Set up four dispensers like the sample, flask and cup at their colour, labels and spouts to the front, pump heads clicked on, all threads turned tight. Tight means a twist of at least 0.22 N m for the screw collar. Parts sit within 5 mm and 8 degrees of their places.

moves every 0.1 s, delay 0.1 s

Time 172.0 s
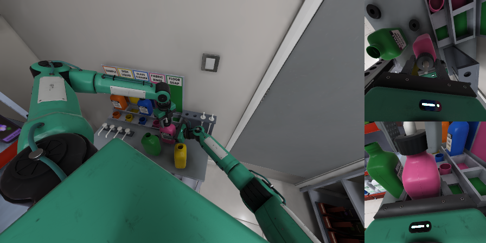C550 R476663366408529527528501596062e570627270 L480642364500600500572500569053e393560347

hold
hold
hold
L500498499500503500500
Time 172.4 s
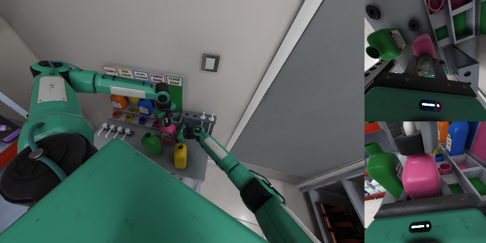C550 R476663366408529527528501596062e570627270 L480642364500600500573500568043e393561347

L500499499500521500496e500496501
L500499499500542500500
L501499498500552500500
L500499498500554500500
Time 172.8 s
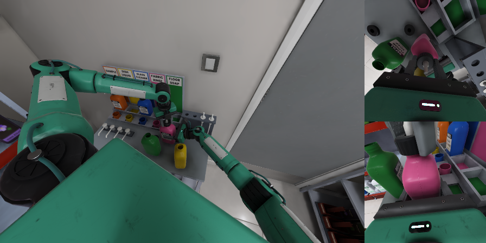C550 R477663366408530527528501596062e570627270 L480643364500600500594500535043e393560347

L500499499500554500500e500498501
L500499499500554500500
L501498499500554500500
L501499499500554499500e503498502
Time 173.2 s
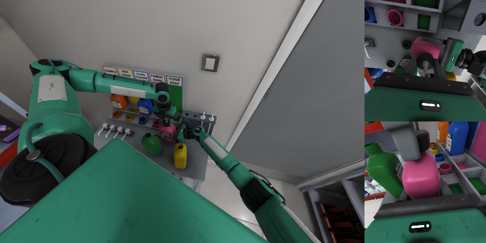C550 R477663366408529527528501596062e570627270 L480643364500600499592500460043e394559347

L501499498500555499500
L501499498500555499500
L501499498500554499500
L501499499500554499500e501497502
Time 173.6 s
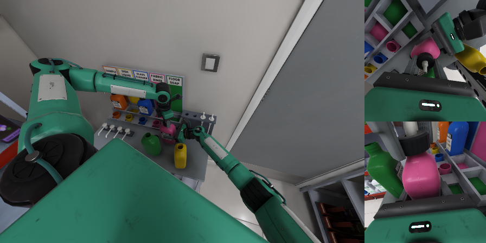C550 R477663366408529527528501596062e570627270 L480643364499600499537500407043e394559348

L501499499500554500500
L501498498500554500500
L501499498500554500500
L500499498500555499500
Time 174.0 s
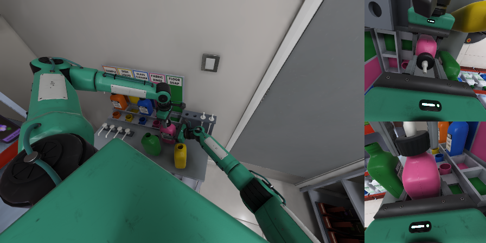C550 R477663366408529527528501596062e570628270 L480643364499600500461499408043e394558348

L500499498500554499500e501498502
L500499498500554500500
L501499498500554500500
L501499498500554500500
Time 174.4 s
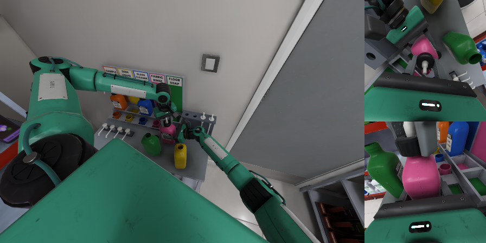C550 R477663366408529527528500596062e570628270 L480643364499600500408499462043e394558348

Re497499502 L501499498500555500500e501497501
L500499498500551499510
L500499498500533499500
hold
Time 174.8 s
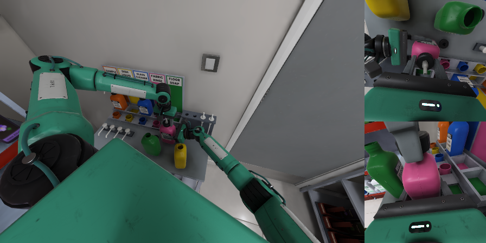C550 R476663366408529527528500596062e570628269 L480643364500600500406500533053e394557348

L500499499
L500498499500496500500
L500498499500479500500
L500499499500460500500
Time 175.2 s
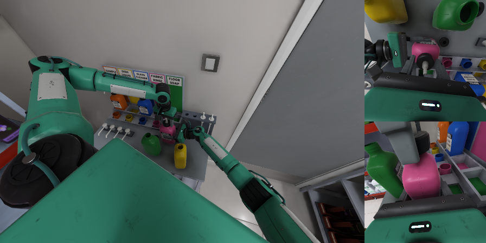C550 R476663366408529527528501596062e569627270 L480643364500600500406500533053e394557348

L501499499500450500500e501501502
L501499498500448500500
L501499498500447500500
L500499498500447500500e501500502
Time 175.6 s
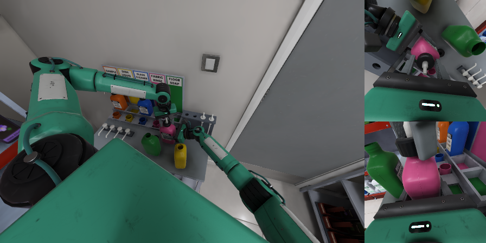C550 R476664366408529527528501596062e569627270 L480643364500600500404500473053e394558348

L500499499500448500500
L501498499500448500500
L500499499500447500500
L500499499500447500500e501500502
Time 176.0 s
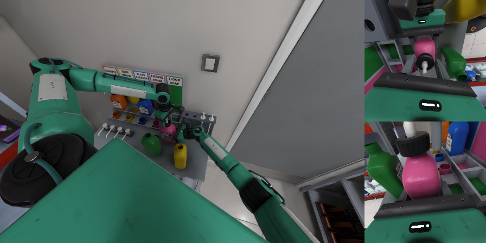C550 R476664366408529527528501596062e569628270 L480643364500600500448500414053e394559348

L500499498500448500500
L501498498500448500500
L500499498500447500500
L500499499500448500500e501500501
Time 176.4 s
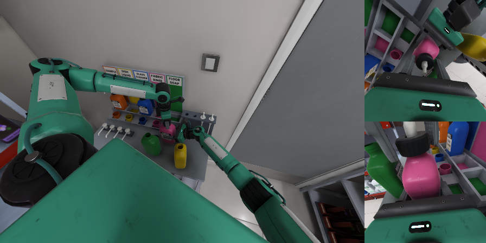C550 R476663366408529527528501596062e570627270 L480643364500600500530500405053e394559347

L500499499500448500500
L501499499500447500500
L500499498500447500500
L500499498500448500500e501500501
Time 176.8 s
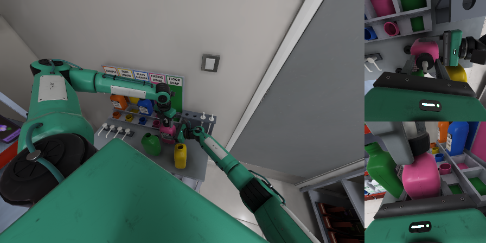C550 R476663366408529527528501596062e569627270 L480643364500600500582500443053e394559347

L500499499500448500500
L501498499500448500500
L500499498500447500500
L500499498500447500500
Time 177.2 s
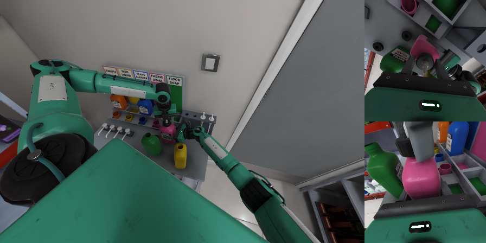C550 R476663366408529527528501596062e570627270 L480643364500600500597500524053e393560347

L500499498500447500500e499501500
L501498499501447499500
L501498499501448500500e501499501
L500499499500451500500
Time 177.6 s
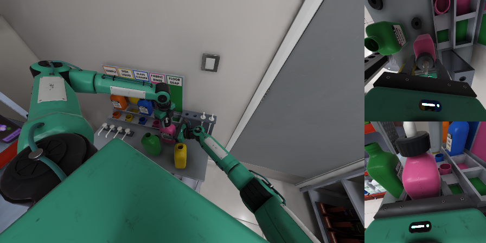C550 R476663366408529527528501596062e570627270 L480643364500600500553500584053e393560347

L501499499500469500500
L500499498500488500500
L500499499500498500500
L500499499500500500485
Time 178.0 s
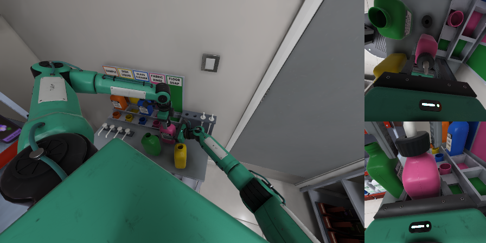C550 R476663366408529527528501596062e570627270 L480643364500600500519500598053e393561347

hold
hold
hold
L501499498500502500500
L501499498500512500494
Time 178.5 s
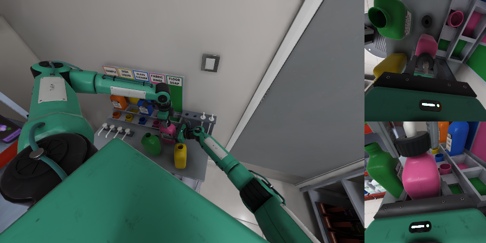C550 R476663366408529527528501596062e570627270 L480643364500600500519500598044e393561347

L500499498500524500500
L500499498500530500500
L500499499500531500500e500497501
L500499499500532500500
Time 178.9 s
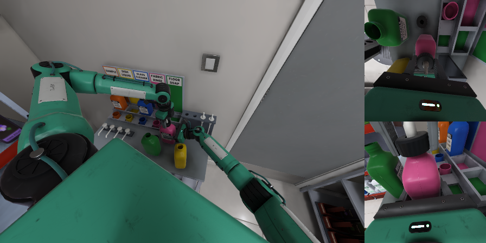C550 R476663366408529527528501596062e570628270 L480643364500600500541500591043e393561347

L501499499500532500500
L501499498501532500500
L501499498501532499500
L500498499500532499500
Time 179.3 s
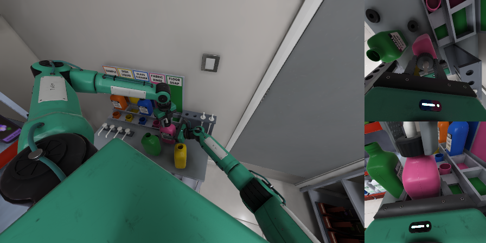C550 R477663366408529527528501596062e570628270 L480643364500600500580500560043e393560347

L500498499500532499500e502497501
L501499499500531500500
L501499499501531500500
L501499498500532499500
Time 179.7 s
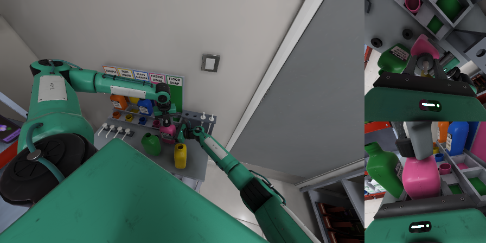C550 R477663366408530527528501596062e570627270 L480643364500600500598500518043e394560347

L500498498500530499500
L501498499500519499500
hold
hold
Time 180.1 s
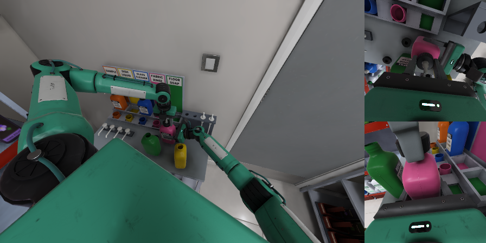C550 R477663366408530527528501596062e570627270 L480643364500600499598500479043e394560347

hold
hold
L500498498501507499500
L501498498501513499500
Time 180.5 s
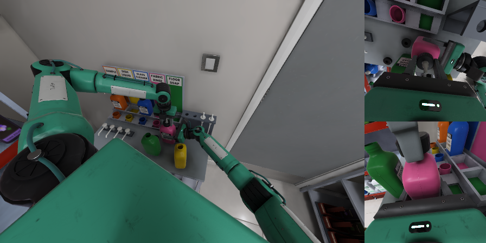C550 R477663366408530527528501596062e570627270 L480643364499600499597500478043e394560347

L501499498500510499500
hold
L501498499
hold
hold
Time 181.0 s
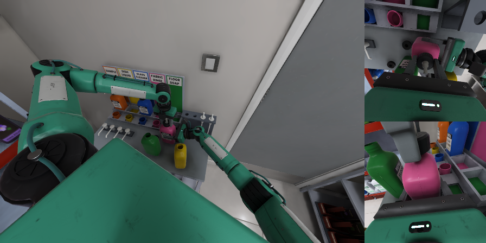C550 R477663366408530527528501596062e570627270 L480643364499600500594500467043e394560347

hold
L501499498500507499490
L501499498500513499500
L501498498500510499500
L501498499
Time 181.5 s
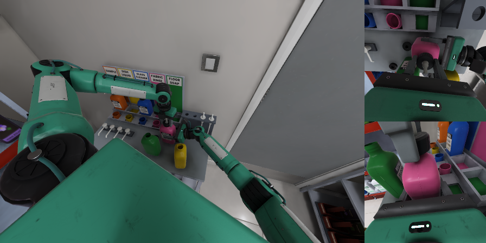C550 R477663366408530527528501596062e570627270 L480643364499600500591500458043e394560347

hold
hold
hold
L501498498500500499510
hold
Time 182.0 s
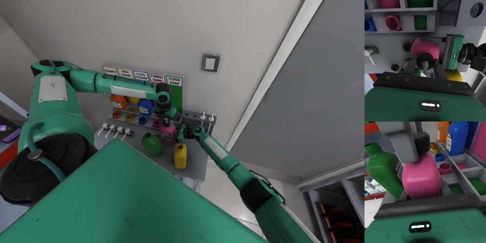C550 R477663366408530527528501596062e570627270 L480643364499600499590500456043e394560347

hold
hold
L500499499500489500500e500497501
L500499499500470500500
